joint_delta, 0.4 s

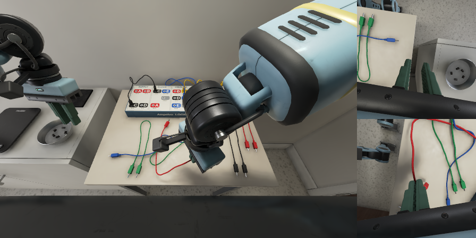R joints 152 15 -115 130 -75 59 -13, 322 -45 909, 1 1 -100, 89 46 1, 2. L joints 130 61 -93 110 -71 106 -135, 417 322 961, -29 3 -96, 11 99 -1, 22. Torso joints 372. Base. Head 0 54. Camera 199 0 1264, 59 0 -81, 0 -100 0

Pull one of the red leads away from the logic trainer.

R463534451538417486700498 L501500500500500501500500 B500500500
